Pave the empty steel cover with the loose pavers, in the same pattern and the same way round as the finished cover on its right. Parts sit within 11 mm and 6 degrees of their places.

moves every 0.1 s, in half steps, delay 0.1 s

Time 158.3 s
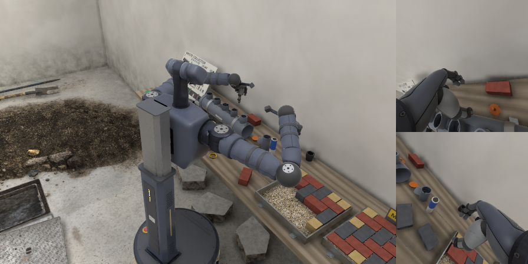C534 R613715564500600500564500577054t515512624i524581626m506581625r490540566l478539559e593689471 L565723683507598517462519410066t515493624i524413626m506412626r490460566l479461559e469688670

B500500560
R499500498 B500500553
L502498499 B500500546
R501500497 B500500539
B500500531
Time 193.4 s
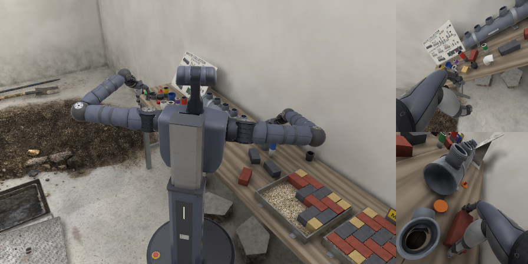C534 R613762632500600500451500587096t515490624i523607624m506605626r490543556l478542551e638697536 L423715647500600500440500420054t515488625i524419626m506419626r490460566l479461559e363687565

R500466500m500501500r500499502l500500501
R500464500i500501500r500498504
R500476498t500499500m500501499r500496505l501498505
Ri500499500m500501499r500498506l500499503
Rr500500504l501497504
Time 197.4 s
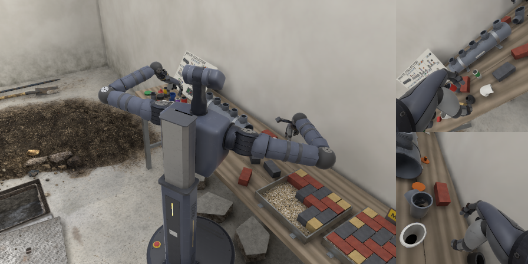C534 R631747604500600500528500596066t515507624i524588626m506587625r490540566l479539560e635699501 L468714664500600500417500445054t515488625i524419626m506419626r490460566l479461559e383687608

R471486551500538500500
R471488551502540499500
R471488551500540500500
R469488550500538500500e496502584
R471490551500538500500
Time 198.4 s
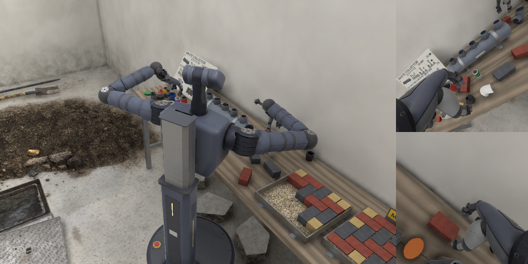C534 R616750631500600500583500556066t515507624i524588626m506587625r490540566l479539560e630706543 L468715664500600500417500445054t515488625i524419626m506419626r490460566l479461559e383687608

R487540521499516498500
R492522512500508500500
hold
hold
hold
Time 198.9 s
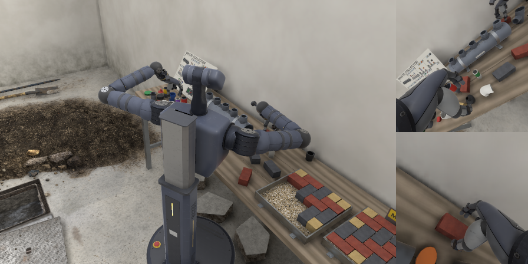C534 R614756634500600500587500549066t515507624i524588626m506587625r490540566l479539560e627709548 L468714664500600500417500445054t515488625i524419626m506419626r490460566l479461559e383687608

R504518498
R504534498t500504500i500497500m500496500e501506493
R504536498t500512500i500489500m500488500
R502522499t500512500i500489500m500488500
R499512498t500511500i500489500m500488500
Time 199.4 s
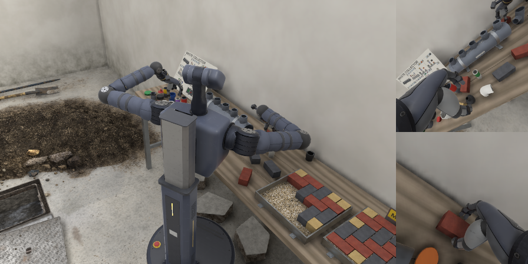C534 R615762633500600500587500549048t515515624i524579626m506578625r490540566l479539560e627711547 L468714664500600500417500445054t515488625i524419626m506419626r490460566l479461559e383687608

R500504500t500499500i500499500m500499500
Rt501515498i499494499m500494498r500500498l500500499
Rt503532491i498486497m500486495r500500497l500500497
Rt504543484i498479494m499480492l501500497
Ri498480495r500500497
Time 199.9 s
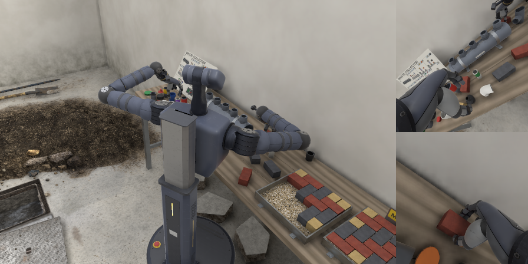C534 R615763633500600500587500550042t515518624i524576625m506576625r490540564l479539557e627711547 L468714664500600500417500445054t515488625i524419626m506419626r490460566l479461559e383687608

R500496500t505544483i498476494m499477492r500500497l501501498
R500476500l500500498
R500450500r500500497l500500498
R501422502i498477494l500500498
R500404500t504543484r499500497l500501498
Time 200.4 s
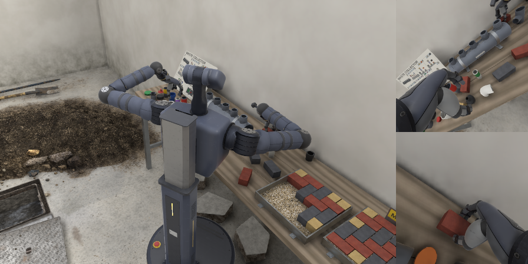C534 R615754634500600500587500549042t515518624i524575625m506575625r491540560l479540554e627708547 L468715664500600500417500445054t515488625i524419626m506419626r490460566l479461559e383687608

R500400500e507454506
R500406500t504541485i498479495m500479493r500501498l500501498e505454507
R500426500e502466506
R499446498t504540486m499480493e502474504
R499472498t504539486i497480495r499501499l500501499
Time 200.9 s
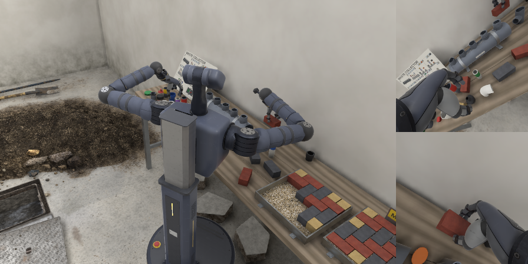C534 R615733633500600500587500550042t515518624i524575625m507575625r490541557l479541552e628698549 L468715664500600500417500445054t515488625i524419626m506419626r490460566l479461559e383687608

R500488500
hold
Rr500502499
hold
B493500502
B481500505
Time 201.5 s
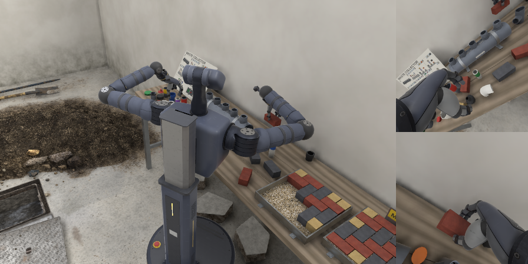C534 R615732634500600500587500549042t515518624i523575625m506575625r490543556l478542551e628697549 L468715664500600500417500445054t515488625i524419626m506419626r490460566l479461559e383687608

B468500509
B457500512
B447499515
B441499517
B438499517
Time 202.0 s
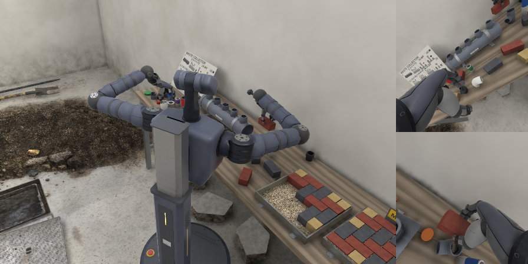C534 R600732620500600500585500553042t515518624i523575625m506575625r490543556l478542551e614697534 L451715644500600500419500441054t515488625i524419626m506419626r490460566l479461559e367687581

B437499516
B439499516
B445499514
B454499512
Rt503540486i499479495 B465500509
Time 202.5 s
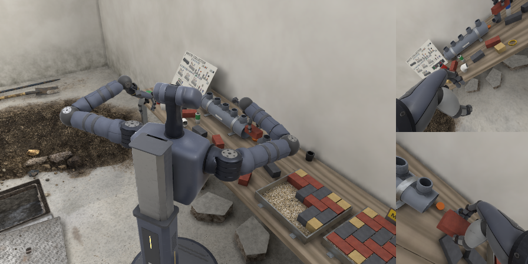C534 R578731597500600500582500558042t515518624i523575625m506575625r490543556l478542551e599697514 L429714613501600501423501437054t515488625i524419626m506419626r490460566l479461559e349687547

B477500505
B489500502
B498500496
B501500485
Rt503539487i498480495 B501500472
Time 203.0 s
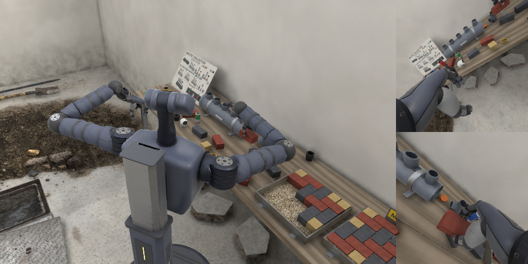C534 R574731591500600500581500558042t515518624i524575625m506575625r490543556l478542551e597697507 L424715606501600500423501436054t515488625i524419626m506419626r490460566l479461559e347687542

R503496495 L503498497 B500500460
B500500450
B500500441
R502498499 L503500501 B500500434
B500500429
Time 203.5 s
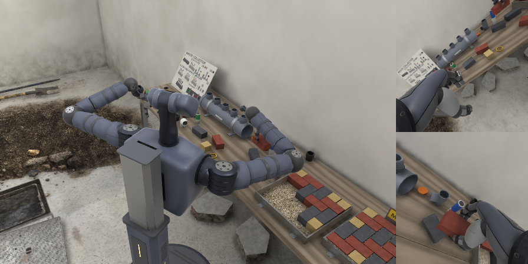C534 R594732570500600500590500543042t514518624i524575625m506575625r490543556l478542551e601697481 L449715611500600500413500451054t515488625i524419626m506419626r490460566l479461559e363687565

B500500425
B500500422
B500500421
R499496498 B500500422
B500500426
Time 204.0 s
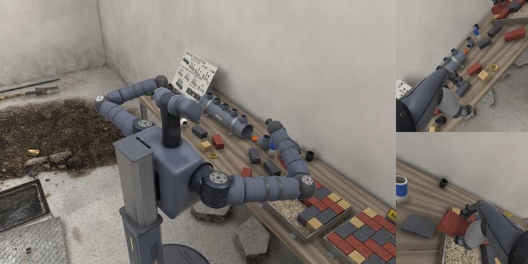C534 R616732530500600500599500516042t514518624i524575625m506575625r490543556l478542551e598697442 L489715611500600500403500478054t515488625i524419626m506419626r490460566l479461559e394687591

B500500431
B500500438
B500500446
R498496503 L497500500 B500500455
B500500466
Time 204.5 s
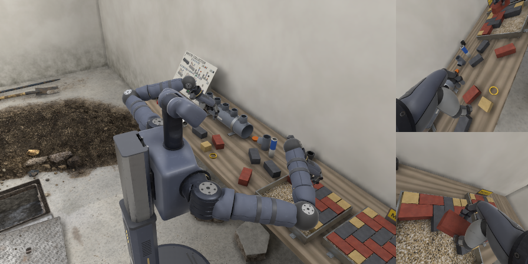C534 R626732493500600500600500492042t514518624i524575625m506575625r490543556l478542551e588697414 L521714602500600500400500501054t515488625i524419626m506419626r490460566l479461559e422687604

L496500502 B500500477
B500500489
R498496503 L495500501
hold
Rt504538487
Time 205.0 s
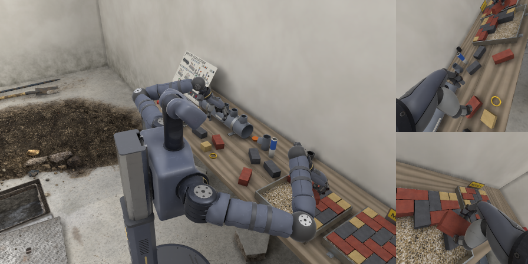C534 R626732485500600500599500486042t514518624i524575625m506575625r490543556l478542551e585697410 L528715599500600500400500507054t515488625i524419626m506419626r490460566l479461559e427687606

hold
hold
R493496492500492500500
R489496482500484500500
R486496473500478500500
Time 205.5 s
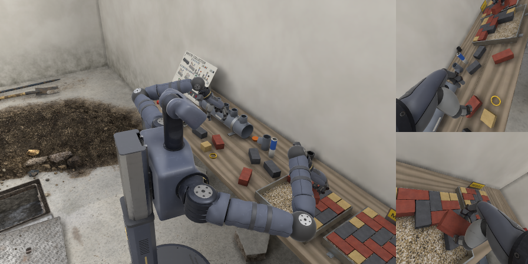C534 R626732484500600500600500490042t514518624i524575625m506575625r490543556l478542551e585697407 L528715599500600500400500507054t515488625i524419626m506419626r490460566l479461559e427687606

R484496468500474500500
R482498464500470500500
R480502463500466500500
R479512460500466500500
R479524460502466501500
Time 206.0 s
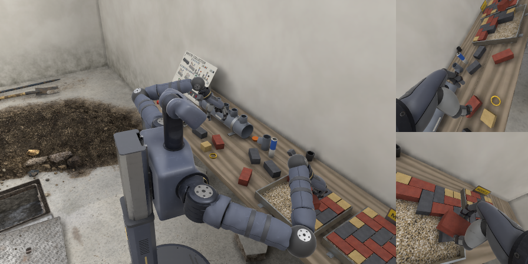C534 R621732475500600499598500518042t514518624i524575625m506575625r490543556l478542551e578699391 L528715599500600500400500507054t515488625i524419626m506419626r490460566l479461559e427687606

R479534460502466501500
R478540462500466500500t505539487
R481540466500470500500
R483536469500472500500
R487528474500478500500
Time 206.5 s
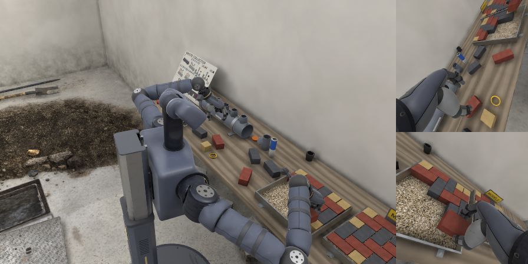C534 R616743465500600500589500546042t515518624i524575625m506575625r490543556l478542551e568701375 L528715599500600500400500507054t515488625i524419626m506419626r490460566l479461559e427687606

R490520481500486500500
R493510492500492500500
hold
hold
hold
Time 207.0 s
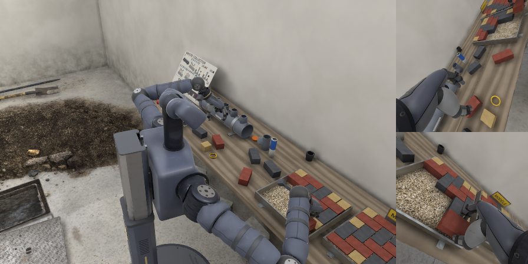C534 R614747462500600500584500555042t515518624i524575625m506575625r490543556l478542551e566702372 L528715599500600500400500507054t515488625i524419626m506419626r490460566l479461559e427687606

R501500498
R501504498
R500508500
R500510500
R500510500
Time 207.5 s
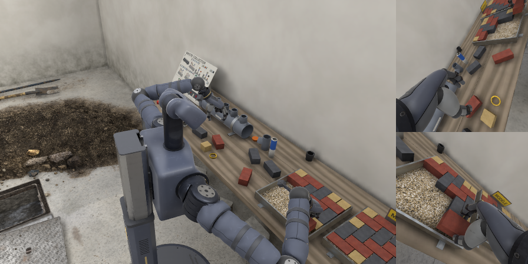C534 R615749461500600500584500555042t515518624i524575625m506575625r490543556l478542551e566702372 L528715599500600500400500507054t515488625i524419626m506419626r490460566l479461559e427687606

R500508500e499496497
R499508502
R500506500
R498508499
R498508499
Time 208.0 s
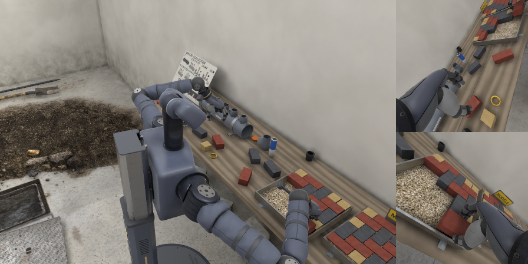C534 R615752461500600500584500555042t515518624i524575625m506575625r490543556l478542551e566702372 L528715599500600500400500507054t515488625i524419626m506419626r490460566l479461559e427687606

R501508498
R504508498
R504508498
R501508498
R498508499
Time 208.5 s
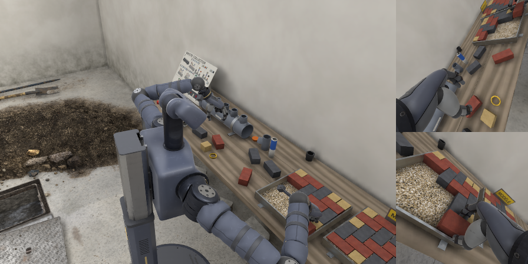C534 R615755461500600500584500555042t515518624i524575625m506575625r490543556l478542551e565703372 L528715599500600500400500507054t515488625i524419626m506419626r490460566l479461559e427687606

R498508499
R500496500
hold
hold
hold
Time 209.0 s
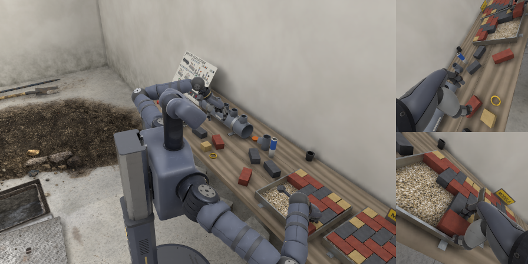C534 R615755461500600500584500555042t515518624i524575625m506575625r490543556l478542551e565703372 L528715599500600500400500507054t515488625i524419626m506419626r490460566l479461559e427687606

R498498499
Rt503539486
R498500499t502532491i498484497m500484496
Rt500513498i499494499m500494499
Rt500499500i500501500m500501500
R500498500t500498500i500502500m500502500
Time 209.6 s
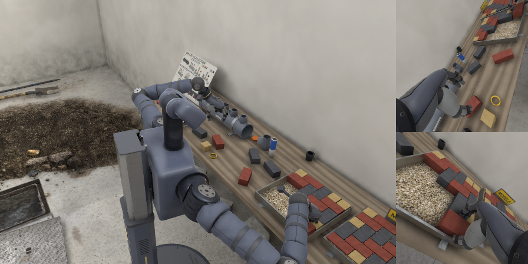C534 R615755461500600500584500555044t515516625i524576625m506576626r490543556l478542551e565703372 L528715599500600500400500507054t515488625i524419626m506419626r490460566l479461559e427687606

Rt500498500i500503500m500503500
Rt500495500i500505500m500505500r500499501l500500501
Rt500494500i500505500m500505500r500498504l500498504
Rt500497500i500503500m500502500r500499503l500499503
R499498497r500498506l501498505 L499500502t500504500i500496500m500495500
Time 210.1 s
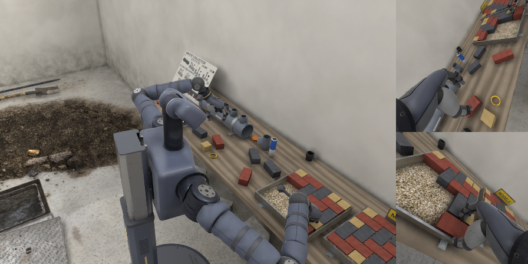C534 R615755461500600500584500555056t515511625i524581625m506581626r490542559l478540554e565703372 L528715599500600500400500507054t515488625i524419626m506419626r490460566l479461559e427687606

R495482488t500501500r500499504l500500503 L494500515501492498500t500508500i500492500m500492500
R490462478r500500504l500500503 L488500532499484497500i500493500
R483444465t500501500r500500502l500500502 L480500546500476496500
R479432456r500500502 L476504558501472494500
R477424448r500500502l501500501 L474512566501468494500
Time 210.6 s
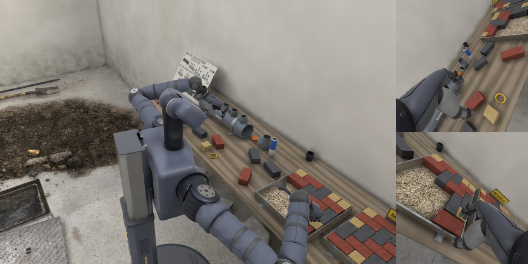C534 R612744454500600500584500555054t515512625i524582625m506581626r490541564l478540558e560698366 L524715608504600500401504491069t515495625i524411626m506411626r490460566l479461559e421686602

R477420445502500501500r500500502l501500501 L472520572501464494500
R475418444 L473524574502464492500
R473418443r500499501l500499501 L471526573502464492500
R474418441 L472526572504464493500e481496484
R475424439 L472526572503464495500e485500489
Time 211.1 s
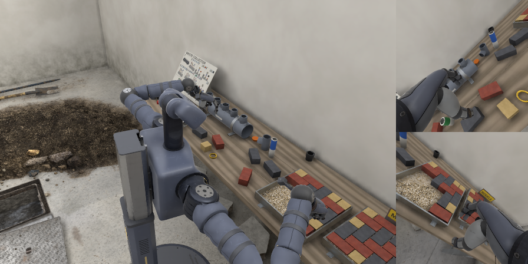C534 R605722438500600501584499555054t515512625i524582625m506581626r490540566l478539560e547691356 L517721628509599504410510459069t515496625i524411626m506411626r490460566l479461559e413683597

R473446436 L472526572504464493500
R472470433 L474524573506462494500
R474488441 L473526570505462496500
R481498457 L475526571506464494500
R491502479 L474526573507464495500
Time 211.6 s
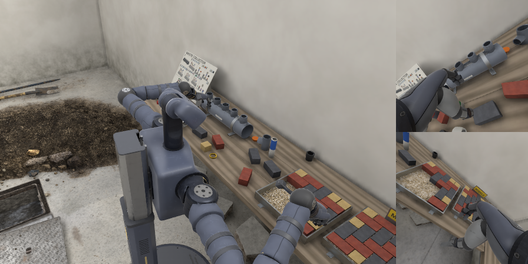C534 R598714423500600501584499555054t515512625i524582625m506581626r490540566l478539560e530687348 L510728648512599511430517431069t515496625i524411626m506411626r490460566l479461559e412682596

L474526573506464497500
L474526573506464497500
L475526571506464497500
L475526571506464497500e520516517
L472526572508464498500
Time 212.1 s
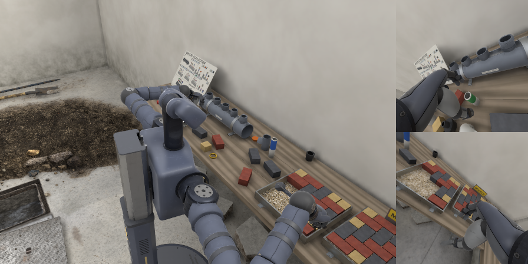C534 R598714422500600501584500555054t515512625i524582625m506581626r490540566l478539560e529687348 L503736668510597520457523413069t515496625i524411626m506411626r490460566l479461559e416684599

L474524573508464498500
L475526571508462498500
L475528571508462498500
L475532571507464500500
L478540566507468500500
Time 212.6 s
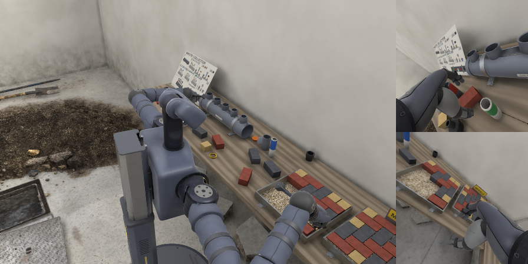C534 R598714422500600501584500555054t515512625i524582625m506581626r490540566l478539560e529687348 L496743688504596529489529405069t515496625i524411626m506411626r490460566l479461559e426687605

L480546558507470500500
L487544543506478501500
L491536527503486502500
L495520513502492501500
hold
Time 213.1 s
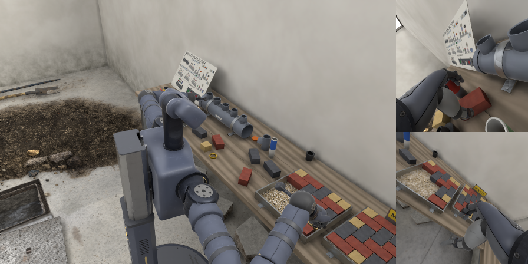C534 R598714422500600501584500555054t515512625i524582625m506581626r490540566l478539560e529687348 L492753698497594533506533406069t515496625i524411626m506411626r490460566l479461559e435691609

hold
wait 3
L501500498
L501502498
hold
hold
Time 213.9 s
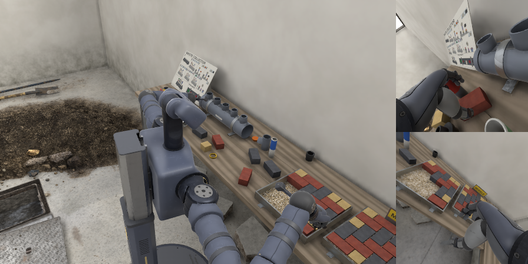C534 R598714422500600501584500555054t515512625i524582625m506581626r490540566l478539560e529687348 L492753698497594533506533406069t515496625i524411626m506411626r490460566l479461559e435691609

hold
L500502500
L500506500
L500510500
L500512500
L500512500
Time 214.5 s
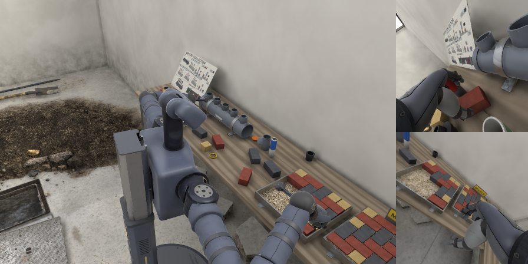C534 R598714422500600501584500555054t515512625i524582625m506581626r490540566l478539560e529687348 L492755698497594533506533406069t515496625i524411626m506411626r490460566l479461559e436692609

L500510500
L500510500
L500512500
L500512500
L500512500
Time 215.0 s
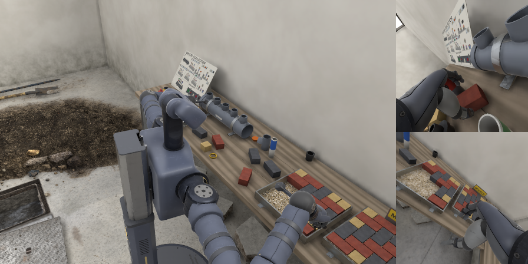C534 R598714422500600501584500555054t515512625i524582625m506581626r490540566l478539560e529687348 L492758698497594533506533406069t515496625i524411626m506411626r490460566l479461559e437692610

L500512500
L500510500
L500510500
L500510500
L500512500
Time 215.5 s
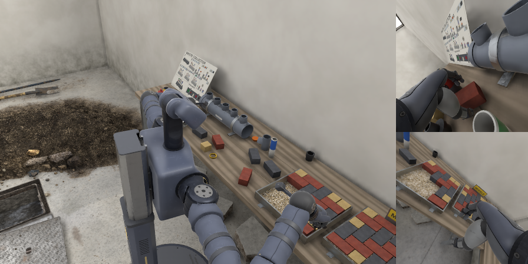C534 R598714422500600501584500555054t515512625i524582625m506581626r490540566l478539560e529687348 L492761698497594533506533406069t515496625i524411626m506411626r490460566l479461559e438693610

L500512500
L500510500
L500510500
L500512500
L500510500
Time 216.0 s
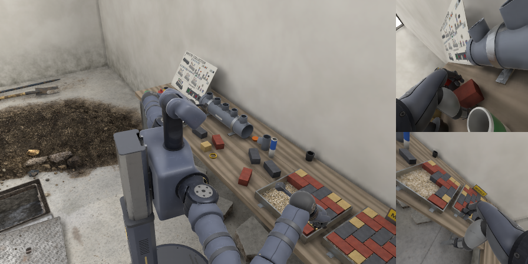C534 R598714422500600501584500555054t515512625i524582625m506581626r490540566l478539560e529687348 L492764698497594533506533406069t515496625i524411626m506411626r490460566l479461559e439694611

hold
Lt500494500i500508500m500508500
Lt500490500i500511500m500512500
Lt500490500i500511500m500512500
L500502500t500491500i500512500m500512500
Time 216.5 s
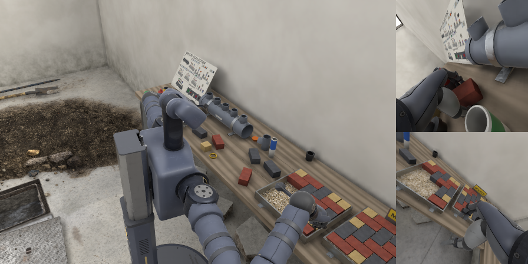C534 R598714422500600500584500555054t515512625i524582625m506581626r490540566l478539560e529687348 L492765699497594533506533406051t515487625i524421626m506421626r490460566l479461559e439694611

Lt500491500i500505500m500500499
Lt501486498i499507499m500508497r500500499l500500499
Lt502469492i498514496m500515494r500500497l500500497
Lt504458485i498523494m499524492l501500497
Lm499523492r500500497
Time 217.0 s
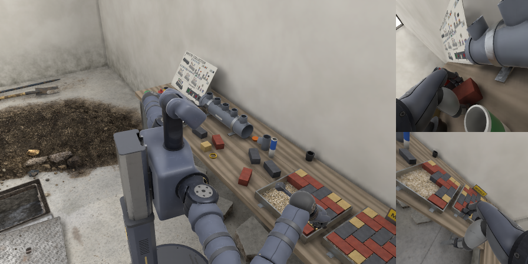C534 R598714422500600500584500555054t515512625i524582625m506581626r490540566l478539560e529687348 L492765698497594533506533406045t515483624i524423625m506423625r490460563l479461557e439694611

Lt505457484i498525493m499526491r500500497l501499498
Ll500500498
Lr500500497l500500498
Lt504458485i497523494m499524492l500500498
Lt504460486i497522495m499523493r500499497l500499498
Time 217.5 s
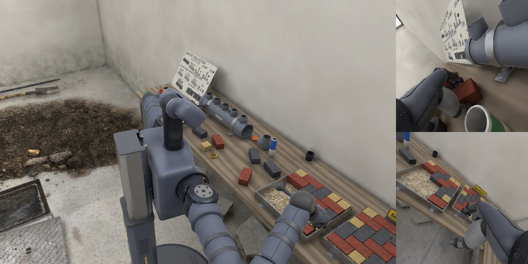C534 R598714422500600501584500555054t515512625i524582625m506581626r490540566l478539560e529687348 L492765698497594533506533406044t515483625i524424625m506424625r491460559l479460554e439694611

Lt504462488i498521496m499521494l500499498
L501488498t503464489i499520496m500520494r499499498l500499498
L502466497500502500500t503465490i499519496r499499499
L503438495t503466490i498517496m500518494r499499499l500499499
L503412490t502468491i498516497m499517495r500499499
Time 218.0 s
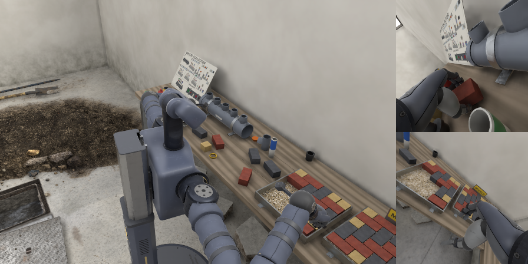C534 R598714422500600500584500555054t515512625i524582625m506581626r490540566l478539560e529687348 L493759698498594533505533406045t516485625i524425625m507425625r490458557l478459551e437692610

L505396487t502469492i498515497m499516495r500498499
R499500497 L508390486500502500500
L518406469500506500500i499514497m499515496
L534438441500510500500
L549470420500512500500t502467491
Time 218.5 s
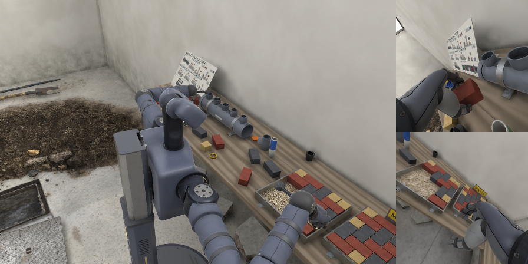C534 R598714422500600500584500555054t515512625i524582625m506581626r490540566l478539560e529687348 L497735690499594533502533406045t516485625i524426625m506425626r490457556l478458551e430688607

L556492408500512500500
L558502404498512499500e497504501
L558504404498514499500t502466491i498515497m500516495e504508505
L558504404498514499500
L557504406499514502500
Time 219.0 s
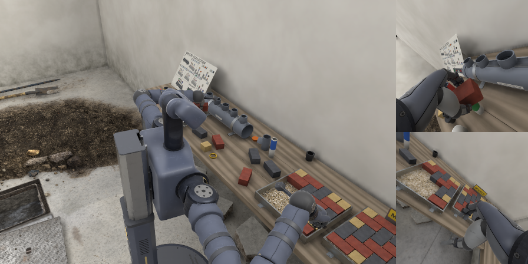C534 R598714422500600500584500555054t515512625i524582625m506581626r490540566l478539560e529687348 L513735665504594533490533406045t516485625i524425625m507425626r490457556l478458551e429689607

L557506406499514502500
L558504404498514499500
L556502403498514499500
L556502403499514502500
L557504406499514502500
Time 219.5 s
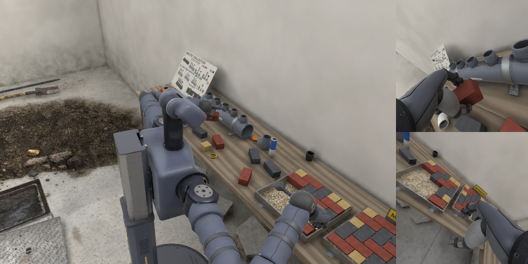C534 R598714422500600500584500555054t515512625i524582625m506581626r490540566l478539560e529687348 L528737639507595532478532408045t516485625i524425625m507425626r490457556l478458551e438691610

L557504406498514499500
L557502406498514499500e565514515
L557502406499514502500e575512514
L557502406499514502500
L556504403499514502500
